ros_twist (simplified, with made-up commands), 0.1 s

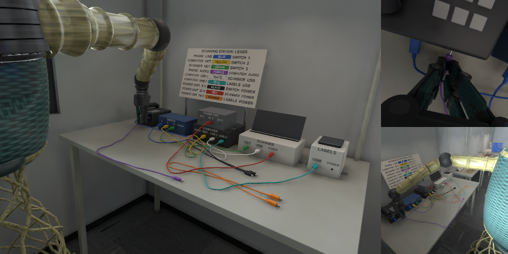R 795 303 830, 0 1 -100, 6 -100 -1, 9. Base. Camera -68 -806 1188, 73 62 -27, 66 -75 4

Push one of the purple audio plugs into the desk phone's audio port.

twist: {linear: {x: 0.013, y: -0.001, z: 0.000}, angular: {x: 0.00, y: 0.00, z: 0.00}}
gripper: {position: 0.000}
cmd_vel: {linear: {x: 0.000, y: 0.000}, angular: {z: 0.00}}
